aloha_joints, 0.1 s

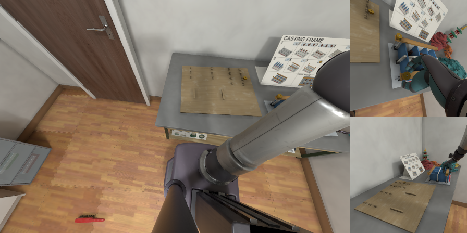R joints 43 23 -27 107 60 35 -82, 333 -405 121, -2 0 -100, 87 -49 -2, 35, tips 15 22 125, 23 72 125, 6 72 126, -10 40 66, -21 39 59. Torso joints 607. Base. Camera 3 161 672, 44 6 -90, 14 -99 0
[0.745, 0.408, -0.472, 1.870, 1.048, 0.619, -1.429, 0.36, 0.015, 0.022, 0.125, 0.023, 0.072, 0.125, 0.006, 0.072, 0.126, -0.010, 0.040, 0.066, -0.021, 0.039, 0.059, 0.607, 0.000, 0.000, 0.000]

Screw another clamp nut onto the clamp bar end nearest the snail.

[0.964, 0.556, -0.342, 1.630, 0.949, 1.103, -1.927, 0.36, 0.015, 0.022, 0.125, 0.024, 0.072, 0.125, 0.006, 0.073, 0.125, -0.010, 0.040, 0.066, -0.021, 0.039, 0.059, 0.607, 0.000, 0.000, 0.000]
